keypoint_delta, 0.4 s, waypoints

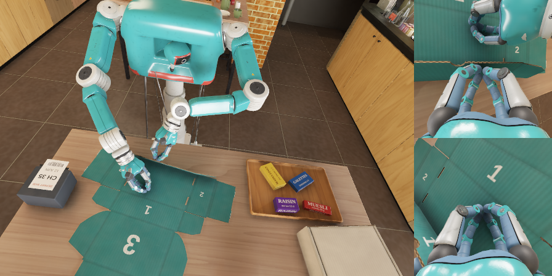R -132 768 402, 51 76 -39, -74 63 26, 5, tips 0 -10 123, 10 0 123, 0 8 122, -10 0 123. L -103 717 514, -35 84 -42, -73 -52 -44, 6, tips 0 9 123, 13 0 125, 0 -11 125, -9 0 123. Base. Camera 1636, 10 75 66, 99 -13 0

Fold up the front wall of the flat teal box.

R490477504536470490464530515t500490500i510500500m500543504r490500500 L521474530518518515548520531t500511500i512500500m500490498r489500500 B500500500
